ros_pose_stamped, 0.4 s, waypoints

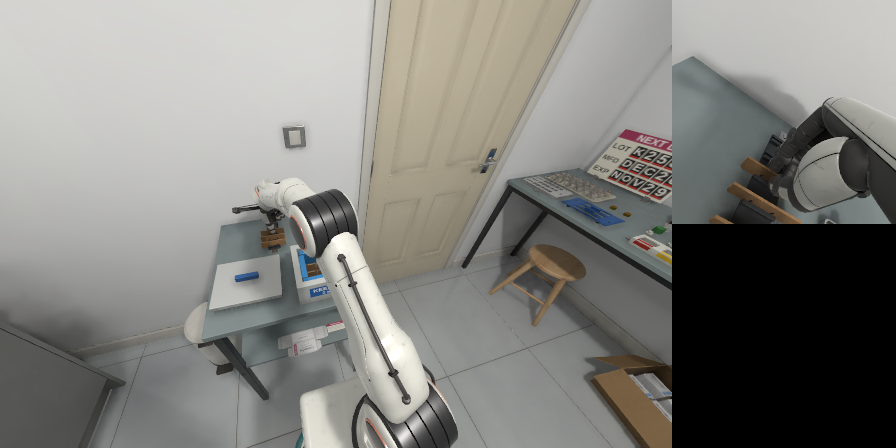R 813 217 44, -1 1 -100, 100 1 -1, 0, tips 21 56 177, 34 76 179, 9 77 178, -14 57 92, -30 55 83. Base. Camera 24 136 709, 73 -20 -65, -26 -97 0
pose: {position: {x: 0.8131, y: 0.2169, z: 0.0438}, orientation: {x: -0.704, y: -0.710, z: -0.001, w: 0.005}}
gripper: {position: 0.0000}
thumb: {thumb_x: 0.0212, thumb_y: 0.0563, thumb_z: 0.1766}
index: {index_x: 0.0337, index_y: 0.0762, index_z: 0.1786}
middle: {middle_x: 0.0087, middle_y: 0.0768, middle_z: 0.1776}
ring: {ring_x: -0.0136, ring_y: 0.0574, ring_z: 0.0916}
little: {little_x: -0.0301, little_y: 0.0554, little_z: 0.0826}
base: {forward: 0.0000, left: 0.0000, turn_left: 0.000}

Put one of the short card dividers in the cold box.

pose: {position: {x: 0.8138, y: 0.2169, z: 0.0467}, orientation: {x: -0.704, y: -0.710, z: -0.001, w: 0.005}}
thumb: {thumb_x: 0.0222, thumb_y: 0.0693, thumb_z: 0.1726}
index: {index_x: 0.0317, index_y: 0.0692, index_z: 0.1756}
middle: {middle_x: 0.0087, middle_y: 0.0708, middle_z: 0.1756}
ring: {ring_x: -0.0146, ring_y: 0.0574, ring_z: 0.0861}
little: {little_x: -0.0290, little_y: 0.0566, little_z: 0.0771}
base: {forward: 0.0000, left: 0.0001, turn_left: 0.000}
